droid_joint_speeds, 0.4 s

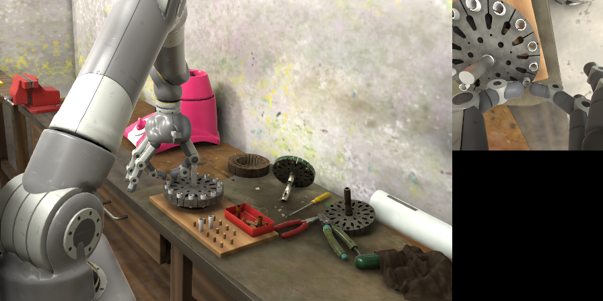R joints -37 38 25 91 -36 65 -121, 402 491 69, 0 0 -100, -99 15 0, 8, tips 0 -18 158, 30 95 176, 0 13 160, -30 94 176. Torso joints 632. Camera -4 -672 611, 41 84 -35, 91 -42 5

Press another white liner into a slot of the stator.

[0.17, -0.32, 0.02, 0.11, 0.09, 0.23, -0.05, 0.87, 0.000, -0.008, 0.000, 0.000, 0.057, -0.034, 0.000, 0.014, 0.000, 0.000, 0.057, -0.034, -0.001]
